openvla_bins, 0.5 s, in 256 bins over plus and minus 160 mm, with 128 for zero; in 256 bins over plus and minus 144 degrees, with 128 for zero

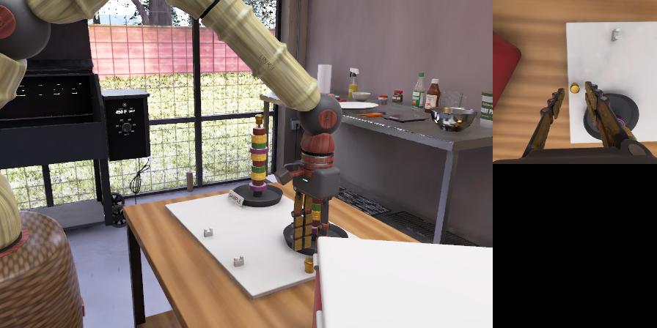R 135 172 871, -2 96 29, -51 -26 82, 46. Camera 487, 1 -96 -29

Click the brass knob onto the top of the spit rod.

128 133 128 128 128 128 88
